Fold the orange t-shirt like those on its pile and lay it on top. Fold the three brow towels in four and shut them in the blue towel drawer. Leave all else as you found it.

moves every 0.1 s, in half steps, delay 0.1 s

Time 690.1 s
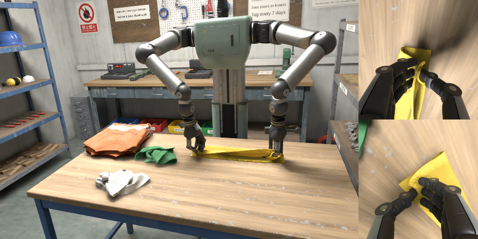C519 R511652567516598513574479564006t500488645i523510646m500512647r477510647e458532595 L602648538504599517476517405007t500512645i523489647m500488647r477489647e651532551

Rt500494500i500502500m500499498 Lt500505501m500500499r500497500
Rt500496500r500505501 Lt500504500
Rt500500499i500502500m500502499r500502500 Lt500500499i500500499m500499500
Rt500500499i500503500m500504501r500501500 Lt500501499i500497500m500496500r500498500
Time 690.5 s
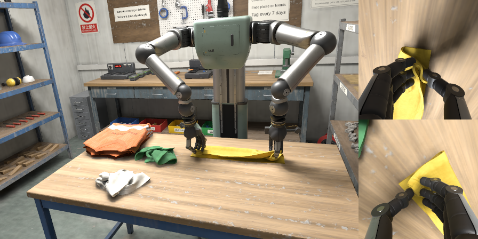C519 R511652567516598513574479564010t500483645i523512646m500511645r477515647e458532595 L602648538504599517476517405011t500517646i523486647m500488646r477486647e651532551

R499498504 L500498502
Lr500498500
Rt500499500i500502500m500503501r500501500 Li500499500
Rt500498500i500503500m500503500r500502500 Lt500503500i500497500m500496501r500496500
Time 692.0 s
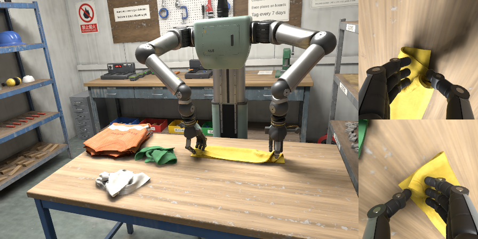C519 R511652568516598513574479564026t500477645i523521647m500521646r477521647e457532595 L602648537504599517476517405029t500524645i523477647m500477646r477477647e651532551

hold
Rt500499500i500502500m500502500r500501500
Rt500498500i500503500m500503500r500503500 Lt500503500i500497500m500497500r500497500
Ri500502500
Rr500502500
Rt500499500 L500498502m500499500
hold
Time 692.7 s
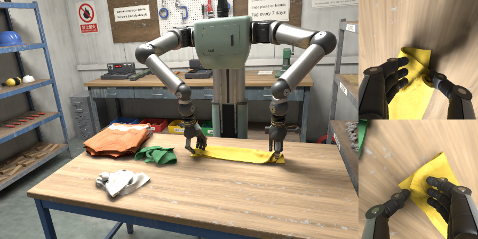C519 R511652568516598513574479564032t500475645i523524647m500524646r477524647e457532596 L602648537504599517476517405037t500528645i523473647m500473647r477474647e651532551

Rt500499500i500501500m500501500r500501500
R499498504t500497500i500503500m500502500r500502500 Lt500503500i500497500m500497500r500497500
hold
Rt500498500i500502500 L500496502
hold
L500498502
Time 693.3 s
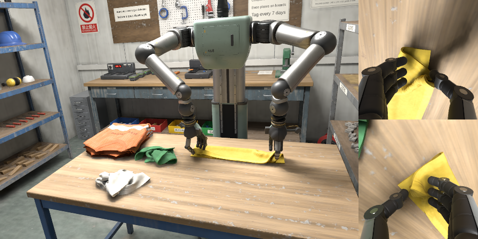C519 R511652568516598513574479564036t500472645i523526647m500526646r477526647e457532596 L602648537504599517476517405042t500531645i523471647m500471647r477471647e651531551

Rt500499500i500501500m500501500r500501500
Rt500497500i500502500m500503500r500503500 Lt500503500i500497500m500497500r500497500
L500498502
Rt500498500 Lm500498500
Ri500501500
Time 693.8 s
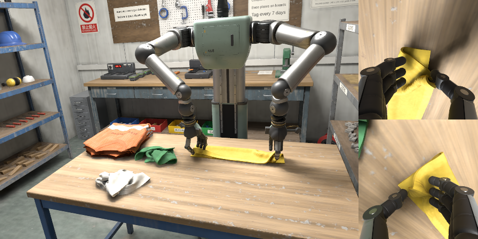C519 R511652568516598513574479564041t500470645i523528647m500528647r477528647e457532596 L603648537504599517476517405047t500533645i523468647m500468647r477469647e651531551

hold
Rt500499500i500501500m500501500r500501500
R499498504t500498500i500503500m500502500r500502500 L500498502t500503500i500497500m500497500r500497500
hold
Rt500498500i500502500r500502500
L500498502
hold
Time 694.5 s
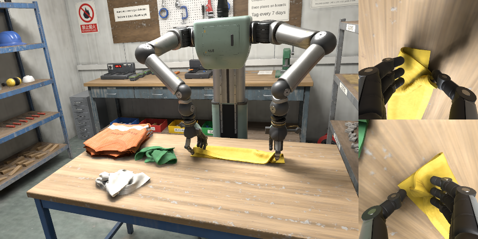C519 R511652568516598513574479564045t500468645i523531647m500531647r477531647e457532596 L603648537504599517476517405053t500536645i523465647m500466646r477466647e651531551

Rt500499500m500501500r500501500
Rt500497500i500502500m500503500r500503500 Lt500504500i500497500m500497500r500497500
L500498502
R499500504i500502500r500502500 Lt500503500
Rt500499500m500501500 Lt500501500i500499500m500499500r500499500
Rt500497500i500503500m500503500r500503500 L502498502t500503500i500497500m500497500r500497500
Lm500497500
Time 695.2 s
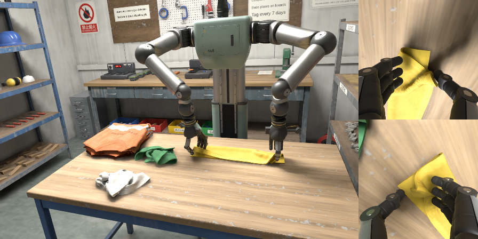C519 R511652568516598513574479564050t500465645i523533647m500533646r477533647e457532596 L603648537504599517476517405058t500539645i523463647m500463646r477463647e651531551

Rm500502500
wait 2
Rt500499500i500501500m500501500r500501500 Lt500501500m500499500
Rt500497500i500503500m500503500r500503500 Lt500504500i500497500m500497500r500496500
L500498500
Rr500502500 Lt500503500
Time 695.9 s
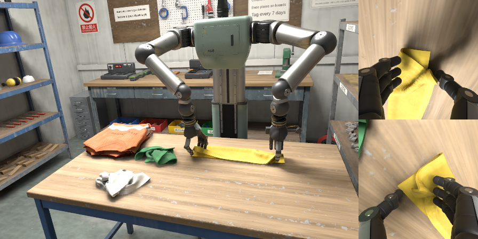C519 R511652568516598513574479564057t500462645i523536647m500537646r477537647e457532596 L603648537504599517476517405066t500543645i523459647m500459646r477459647e652531551

Lt500501500r500499500
R498496502 L500494500t500501500i500498500m500498500r500499500
R498492502 L501492496
R496488501 L501488494t500502500i500498500m500498500r500498500
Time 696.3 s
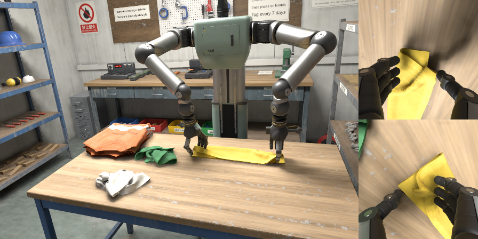C519 R511652568516598513574479564060t500461645i523538647m500538646r477538647e457532596 L603648536504599517476517405069t500544645i523457647m500457646r477457647e652531551

R496484501 L501484492m500499500r500499500
R494480499 L503480492t500503500i500498500m500498500r500498500
R494478499 L503476492t500501500i500500499m500499500r500500499
R495472503498496502500 L505470497498500500500m500500501e502482498
